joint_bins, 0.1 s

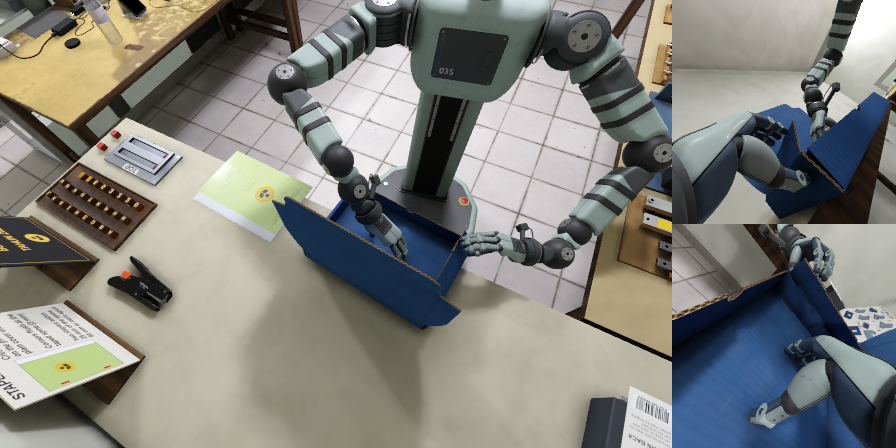R joints 85 38 81 94 40 -3 -105, 508 -70 813, 3 1 -100, 36 93 2, 81, tips 13 -9 103, 17 89 104, 3 90 105, -10 90 102. L joints 45 54 99 86 -22 -50 -113, 486 118 863, 26 -86 -44, -12 42 -90, 62, tips 11 -5 105, 18 -78 106, 4 -81 105, -11 -78 102. Torso joints 691. Base. Camera 887 -30 1606, -44 -21 -87, -31 95 -6

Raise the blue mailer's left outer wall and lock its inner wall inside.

128 128 128 128 128 128 128 223 128 128 128 128 128 128 128 128 128 128 128 128 142 130 118 132 143 134 124 174 128 128 128 128 128 128 128 129 128 128 129 128 128 128 128 128
